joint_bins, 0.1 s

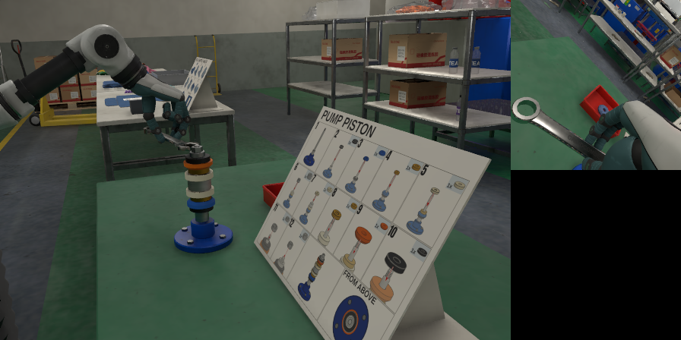R joints 23 23 97 25 -80 -4, 552 -347 1002, 6 -2 -100, 99 12 5, 14, tips 15 31 124, 24 60 125, 7 60 125, -10 43 56, -22 42 51. Torso joints 444. Base. Camera 333 -1316 1209, 38 88 -29, 91 -40 -4

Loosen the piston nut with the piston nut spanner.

129 129 127 129 128 128 0 128 128 128 128 128 128 128 128 128 128 128 128 128 128 128 128 128 128 128
